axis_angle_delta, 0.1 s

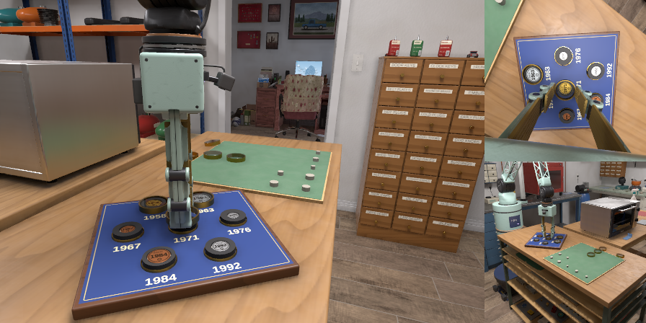R 705 -14 921, 0 0 -100, -91 -42 0, 55. Base. Camera 291 -255 1155, 90 29 -31, 32 -95 2

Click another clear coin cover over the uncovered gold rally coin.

position: 0.0 0.0 -0.6; gripper: 4.6
